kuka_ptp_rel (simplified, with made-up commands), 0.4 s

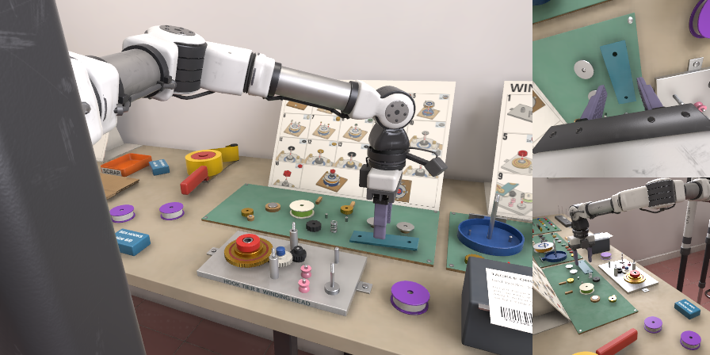R joints -8 95 107 87 83 74 24, 712 -312 40, -1 0 -100, -98 19 1, 54. Torso joints 647. Base. Camera 44 -266 411, 89 24 -38, 24 -97 -5

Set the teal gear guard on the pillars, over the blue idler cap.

PTP_REL {A1 0.63, A2 -0.16, A3 0.34, A4 -0.71, A5 0.09, A6 0.07, A7 -2.02}
